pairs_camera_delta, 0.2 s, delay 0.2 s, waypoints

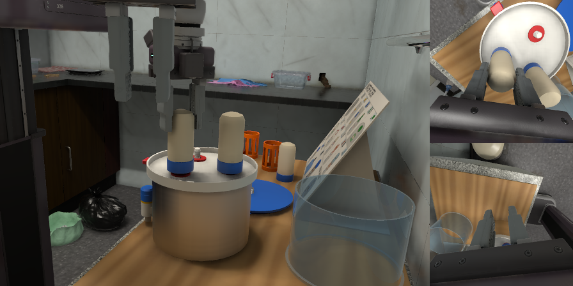R -67 -52 350, -4 96 26, -100 -3 -5, 26. L -56 -35 623, -4 96 27, 87 -10 48, 43. Base. Camera 375, 4 -96 -27

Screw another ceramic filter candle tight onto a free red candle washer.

R: position x=+1 y=+0 z=+0 | L: position x=+0 y=+6 z=+2 rotation rx=-1.9 ry=+45.5 rz=+12.8 grip=-6 | base forward=+0 left=+0 turn_left=+0.0
